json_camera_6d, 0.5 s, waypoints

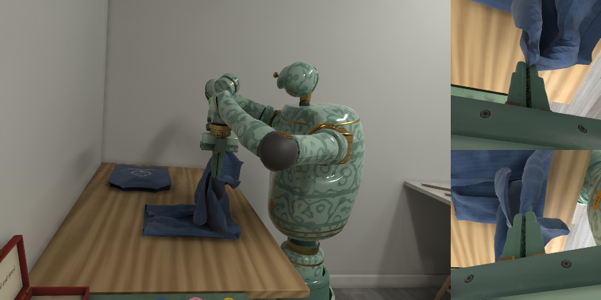R -15 -26 1280, -10 98 19, 89 0 46, 3. L -29 71 1076, -11 98 19, 98 7 20, 3. Base. Camera 1319, 11 -98 -19
{"right": {"position": [-0.015, -0.026, 1.280], "rotation": [-0.445, -0.220, 0.868, 0.889, 0.005, 0.457], "gripper": 0.003}, "left": {"position": [-0.029, 0.071, 1.076], "rotation": [-0.180, -0.207, 0.962, 0.978, 0.072, 0.198], "gripper": 0.003}, "base": [0.000, 0.000, 0.000]}

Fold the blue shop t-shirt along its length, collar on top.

{"right": {"position": [-0.015, -0.023, 1.272], "rotation": [-0.461, -0.220, 0.860, 0.881, 0.001, 0.472], "gripper": 0.001}, "left": {"position": [-0.029, 0.073, 1.075], "rotation": [-0.179, -0.206, 0.962, 0.978, 0.072, 0.198], "gripper": 0.001}, "base": [0.000, 0.000, 0.000]}
